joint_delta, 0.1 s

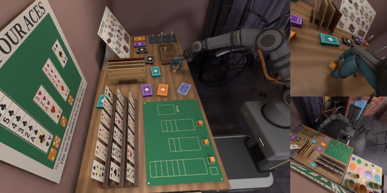R joints 63 49 21 76 5 23 -13, 497 -403 849, 13 16 -98, 76 -65 0, 20, tips 12 17 105, 13 62 105, 6 37 62. Torso joints 494. Base. Camera 702 379 1524, 1 -64 -77, -100 5 -4

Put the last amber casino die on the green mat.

R497513500503500482497500t500500500i500500500m500500499
